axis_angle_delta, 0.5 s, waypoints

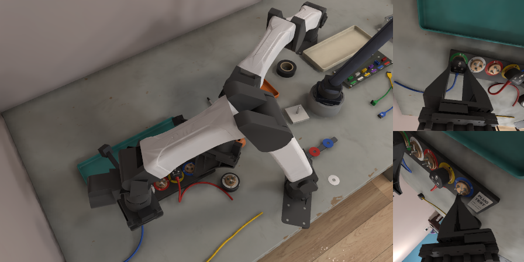R 325 318 20, 11 59 -80, -16 -78 -60, 0. L 466 423 33, 13 -6 -99, -74 -67 -5, 30. Camera 231 762 864, 12 -56 -82, -98 -21 0

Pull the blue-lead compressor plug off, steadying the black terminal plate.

right position: 0.0 0.1 0.0; rotation: 0.51 -0.61 0.60 0.3
left position: 0.0 0.1 0.2; rotation: 0.30 0.95 -0.14 0.4; gripper: 1.9
